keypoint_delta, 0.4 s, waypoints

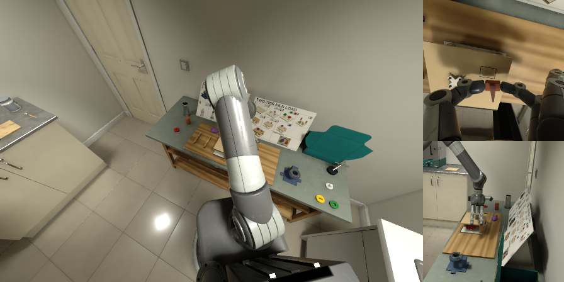R 199 782 588, 3 100 -2, 95 -3 -30, 28, tips 0 -28 157, 30 116 164, 0 23 159, -30 116 164. Base. Camera 906, 0 80 61, 100 0 0

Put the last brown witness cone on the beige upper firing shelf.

R491525515507501504494501495t500501499i500503497m500499499r500500500 B500500500
